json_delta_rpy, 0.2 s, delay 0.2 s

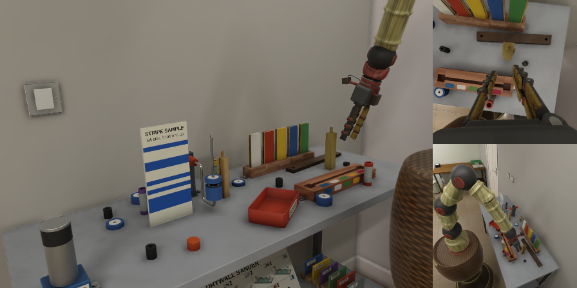R 464 -231 151, 34 2 -94, 4 -100 0, 41. Camera -116 905 442, 72 -64 -25, -67 -74 -4

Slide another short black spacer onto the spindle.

{"arm": {"position": {"x": 9.6, "y": -25.9, "z": -30.8}, "rotation": {"roll": 0.1, "pitch": 0.4, "yaw": -2.8}}}
